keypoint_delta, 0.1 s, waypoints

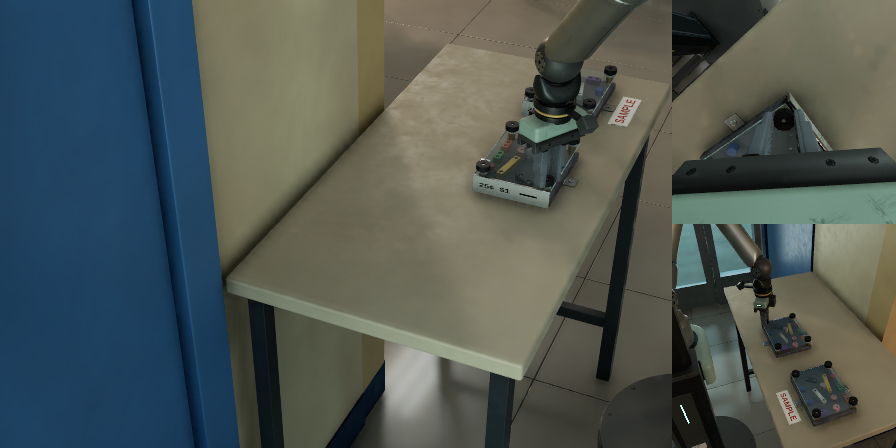R 339 996 1579, 0 100 0, -85 0 -53, 23. Camera 1849, -1 57 82, 100 3 0

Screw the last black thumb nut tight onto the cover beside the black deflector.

R500499500481501488520501513
